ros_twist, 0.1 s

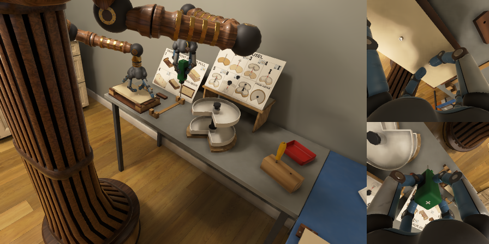R 529 -253 369, 0 0 -100, 11 99 0, 35, tips 0 -28 178, 28 1 179, 0 27 179, -27 0 178. L 571 123 87, 0 0 -100, 100 -10 0, 20, tips 0 20 163, 146 0 157, 0 -19 163, -145 0 158. Base. Camera -483 -883 866, 71 41 -58, 56 -83 9

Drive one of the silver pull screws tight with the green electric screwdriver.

right_twist: {linear: {x: 0.024, y: 0.241, z: -0.066}, angular: {x: 0.00, y: 0.00, z: 0.00}}
right_gripper: {position: 0.021}
right_thumb: {thumb_x: 0.000, thumb_y: 0.000, thumb_z: 0.000}
right_index: {index_x: 0.000, index_y: 0.000, index_z: 0.000}
right_middle: {middle_x: 0.000, middle_y: 0.000, middle_z: 0.000}
right_ring: {ring_x: 0.000, ring_y: 0.000, ring_z: 0.000}
left_twist: {linear: {x: 0.056, y: 0.212, z: 0.079}, angular: {x: 0.00, y: 0.00, z: 0.00}}
left_gripper: {position: 0.020}
left_thumb: {thumb_x: 0.000, thumb_y: 0.000, thumb_z: 0.000}
left_index: {index_x: 0.000, index_y: 0.000, index_z: 0.000}
left_middle: {middle_x: 0.000, middle_y: 0.000, middle_z: 0.000}
left_ring: {ring_x: 0.000, ring_y: 0.000, ring_z: 0.000}
cmd_vel: {linear: {x: 0.000, y: 0.000}, angular: {z: 0.00}}
